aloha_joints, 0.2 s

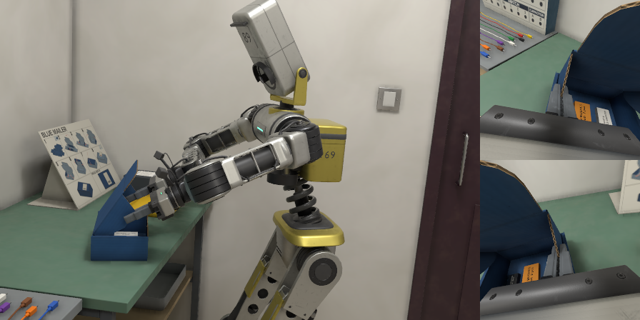R joints 55 40 -87 125 -6 -87 91, 476 -118 918, 89 -3 -46, -5 -100 -3, 2. L joints 75 31 -108 122 3 -91 107, 476 85 919, 89 2 -46, 4 -100 3, 2. Torso joints 412. Base. Camera 457 1539 1376, -18 -96 -19, -98 17 7
[1.305, 0.541, -1.878, 2.134, 0.049, -1.580, 1.873, 0.02, 0.952, 0.695, -1.512, 2.183, -0.109, -1.512, 1.585, 0.02, 0.412, 0.000, 0.000, 0.000]

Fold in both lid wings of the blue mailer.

[1.235, 0.513, -1.962, 2.097, -0.176, -1.633, 1.947, 0.00, 0.893, 0.686, -1.604, 2.144, -0.359, -1.504, 1.681, 0.00, 0.413, 0.000, 0.000, 0.000]
